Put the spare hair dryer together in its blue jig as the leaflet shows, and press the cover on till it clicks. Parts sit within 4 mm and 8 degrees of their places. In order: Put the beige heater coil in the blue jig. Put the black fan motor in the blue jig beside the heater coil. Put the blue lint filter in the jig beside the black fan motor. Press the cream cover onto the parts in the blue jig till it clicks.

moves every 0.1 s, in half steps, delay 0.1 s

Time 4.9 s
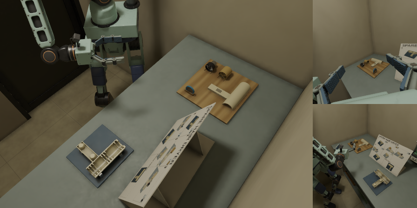C555 R456663435598508517518488402138e380584471

hold
B500498504
B502495515
B504489530
B506484544
B507480556
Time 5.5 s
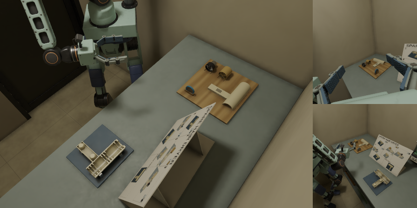C555 R459663436597508525526488404138e381584466

B509477565
B510475570
B510475572
B510475570
B509477566
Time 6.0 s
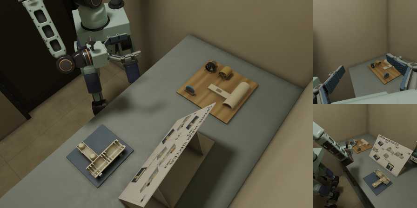C555 R469663442587508549550488414138e385584451

B508480558
B507483548
B505487535
B502493520
hold
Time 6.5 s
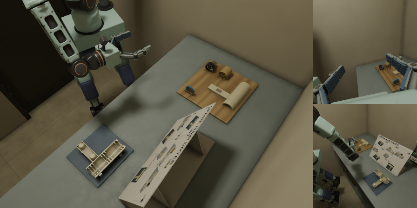C555 R474663447578508562563488423138e390584442

hold
hold
hold
hold
R525512498501510504493
R550526497502520509486
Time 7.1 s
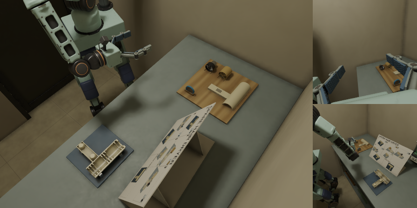C555 R474664447579509561562488422138e390584443

R569536497503528513500
R578540496502534515489
R580540496502536517500
R579542498502536517492
R581542500504536518500
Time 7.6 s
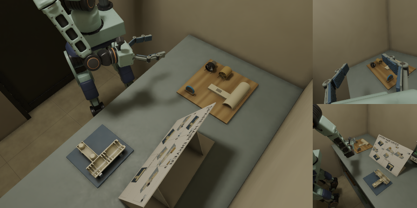C555 R494673447591518538539497408115e397584442

R581544500504534518492
R580544502502534517500
R579544506502536517492
R577542508502536517500
R576544510502536517492
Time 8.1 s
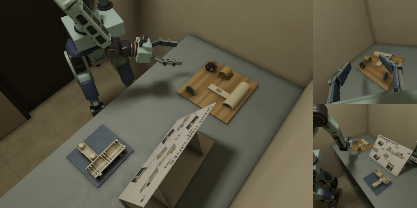C555 R517685448595530509508504400097e412586440

R578544510502536517500
R574542511502534517491
R547530508501524513500e589492546
R522514502500514506500e562484547
R513504499499508504500e547482550
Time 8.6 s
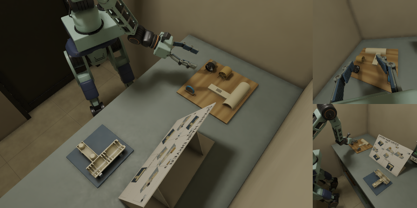C555 R534695451589542485481506402082e437586449

R510512501501506504500e557480565
R510516503501506504500e572480587
R514502502499506502500e573478602
R512502501499508502500e571486609
R510512501501508504500e571500616
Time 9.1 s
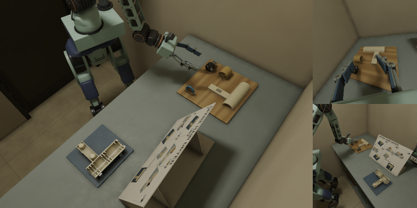C555 R537697451588545481476506403082e454581472

R513506499499506502500e566508625
R515500500499506502500e560516627
R510508501499508504500e558528627
R512506501499508504500e553540630
R516504502499508502494e547556643
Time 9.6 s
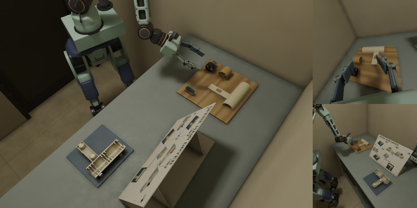C555 R540700452585548477471506405082e470587505

R520502503499510502500e546588673
R526504505498512501500e534604668
R531504508497512503500e514594634
R528508505499512504500e502572594
R523512506499512504500e498550564
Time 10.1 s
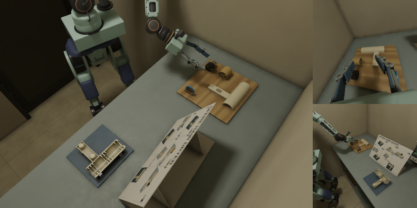C555 R546701454581551470463505407076e476609541

R527516507499514504500e494534546
R546528512502522509500e491540551
R565538521503530513500e491546551
R573542528502534515500e495538536
R569542528502534515500e505518503
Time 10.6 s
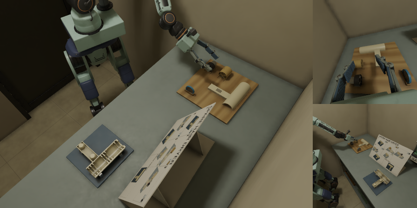C555 R559708458569557456445503416076e475619553

R560532524502522509500e513516489
R547522518e513516489
R524514510e508512494
Re502506499
hold
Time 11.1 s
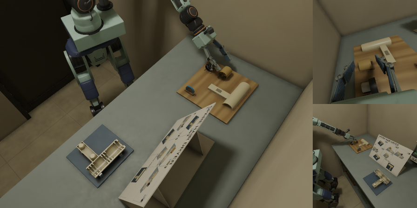C555 R571715463560561448434500425076e477622550

hold
R508518500
R517534498e514534495
R520542495502500501500e516544496
R514538493e513544497
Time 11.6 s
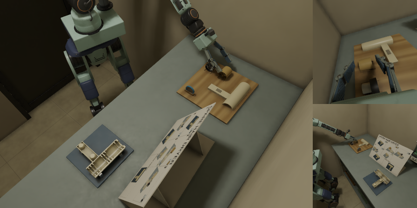C555 R573719462560561449435501424076e479628550

R508530494e508536500
R505520495e507524498
R503508497e502508499
Re502506499
R500500500
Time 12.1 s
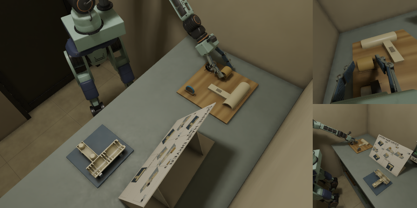C555 R575725461560562449435501424076e481633549

R499500502500500500467
hold
R500500500
hold
hold
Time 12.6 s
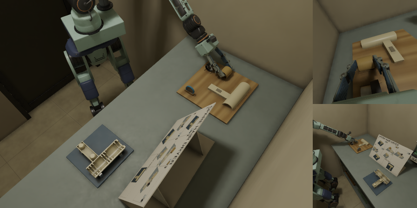C555 R575725461560562449435501424049e481634549

hold
hold
R500500500499500502492
hold
hold
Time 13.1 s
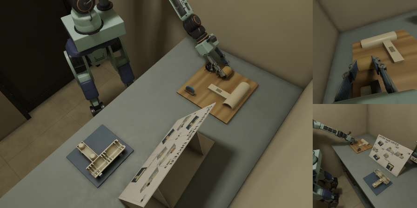C555 R575725461559562449435500424049e481633549

hold
hold
R497482497
R491462494
R479444484
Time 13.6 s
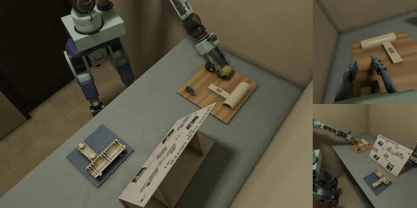C555 R574721461560562449435500424048e480629549

R467434475501500498500
R452442463
R438462453498500499500
R426480441
R418492435499500498500
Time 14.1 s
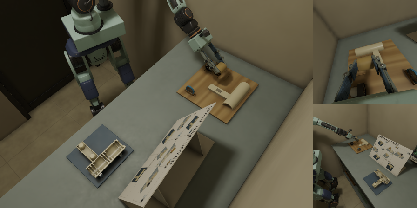C555 R560709449560561449435501424048e477622551

R414498432499500498500e511546507
R414498432496502499500
R414498434496502499500
R414500432
R414502432499500498500e528534458
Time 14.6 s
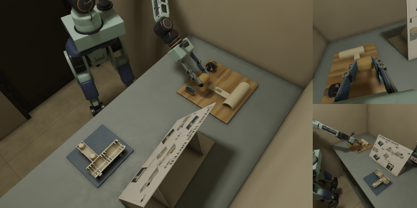C555 R536709431561560448435500424048e482632548

R416500433e529536452
R414498434498500499500e530532442
R414500434498500499500e530526431
R414500434498500499500e529526421
R414500432498500499500e527526412
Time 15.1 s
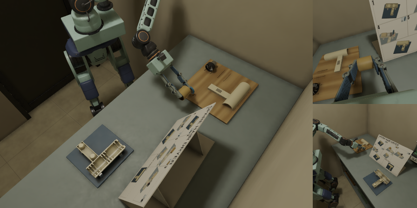C555 R513709412562558448435500424048e490640531

R413500432498500499500e523526403
R414500434498500499500e517526397
R416500434e510526393
R414500434499502498500e503526387
R414500432e494522383
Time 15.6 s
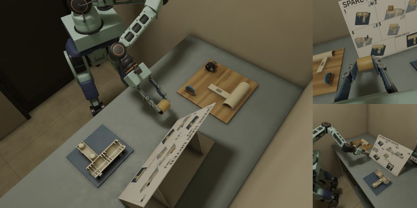C555 R490709394563557447435500424048e494648502

R416500433496500499500e485514382
R414502434
R414500434e458452367
R412500433e443418363
R414498434499500498500e432428373
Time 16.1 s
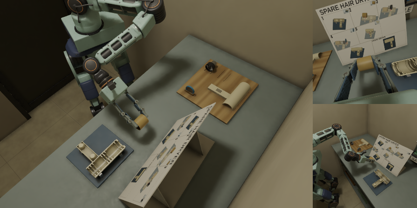C555 R466709375564555446435500424048e485641467

R414500434e425452385
R414500434e425470402
R417506437e433502418
R428512444
R447522459e449510449
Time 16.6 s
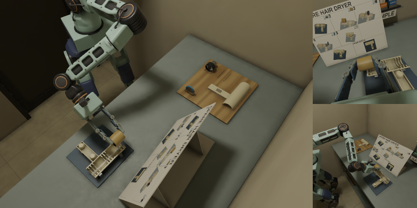C555 R444710358565554446436500423048e466636441

R465530474e460498465
R483524487e478496482
R493512494
hold
hold
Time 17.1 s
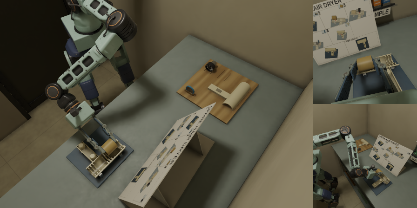C555 R439715354564554446436500424048e460636435

hold
R504504501
R506508500502500501500
R509510498
R509510498
R508510500501500498500
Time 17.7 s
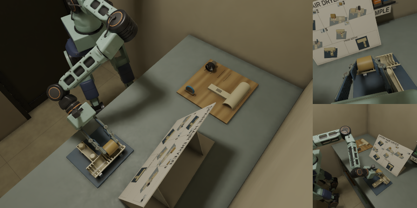C555 R441717354564554446435500424048e461637436

R508510500
R504516499
R502518499
R500512500
hold
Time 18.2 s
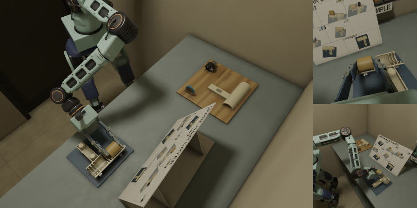C555 R442720354565554446436501424048e460639435

hold
R500500500
R500502500
R500510500e504514501
R500516500
R500512500
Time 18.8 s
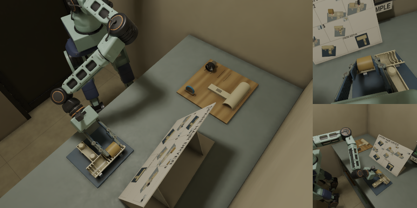C555 R442722354565554446436501424048e460641435

hold
R500502500
hold
R500502500499500502510
R500502500499500502507
hold
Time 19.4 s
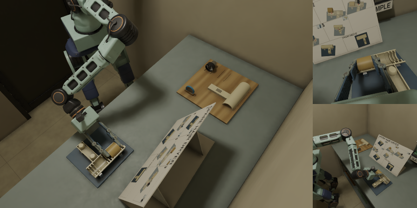C555 R442723354564554446435501424054e461641435

hold
hold
hold
R497478503
R492454506
R491436510e504462509
